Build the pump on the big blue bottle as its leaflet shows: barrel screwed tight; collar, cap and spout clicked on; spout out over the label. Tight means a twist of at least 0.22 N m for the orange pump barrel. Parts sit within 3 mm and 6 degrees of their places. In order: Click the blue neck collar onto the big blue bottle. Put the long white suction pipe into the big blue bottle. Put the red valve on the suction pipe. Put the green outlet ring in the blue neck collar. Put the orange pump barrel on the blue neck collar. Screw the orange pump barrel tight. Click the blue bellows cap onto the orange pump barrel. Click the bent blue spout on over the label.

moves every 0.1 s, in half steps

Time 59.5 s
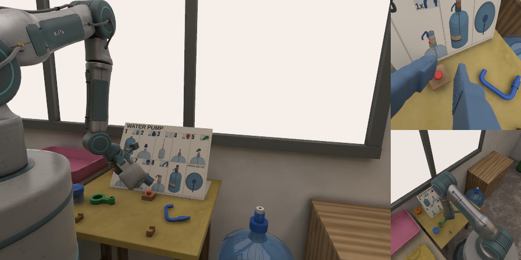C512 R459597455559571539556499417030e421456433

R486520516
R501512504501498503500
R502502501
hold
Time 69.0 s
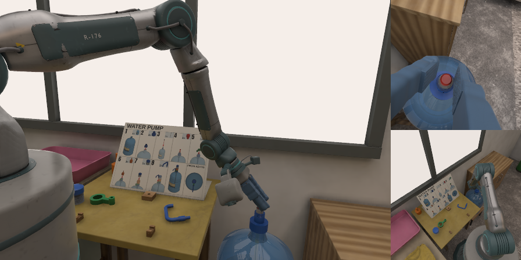C512 R559598415565574481472501404027e482465400

hold
hold
hold
R494492500
R489484501
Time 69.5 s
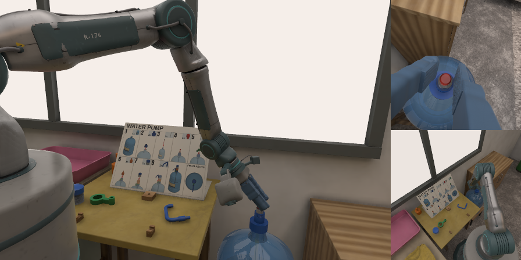C512 R559597415565574481472501404027e482465400

R482468502
R471456505
R445450513501502503500
R417452521503508505500
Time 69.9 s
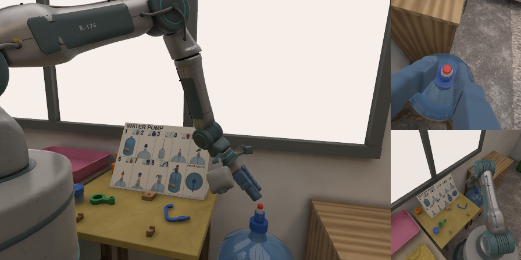C512 R551589417564575481471501404027e478457401

R397464524509526510500
R388482525517542512500
R396494522521554513500
R409500518521560511540
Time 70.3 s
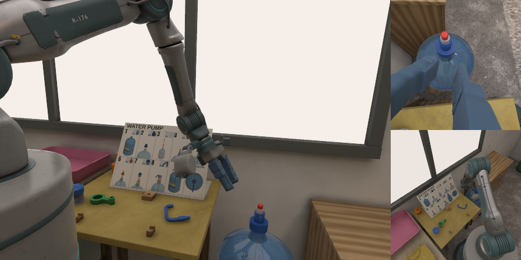C512 R530585422551582473443509419027e467448406

R418502517523562512540
R423504516523562514540
R425504515523562514540
R425504515522562516528
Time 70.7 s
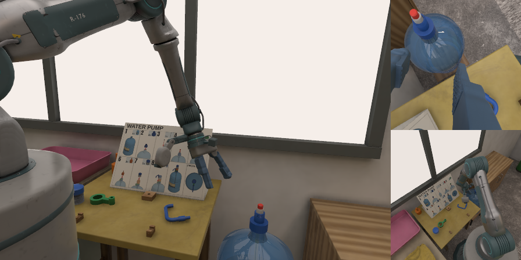C512 R514586425531590468412513453067e463446408

R427504517520562517500
R428506518519562519500
R430506519519562519500
R431506517516562520500
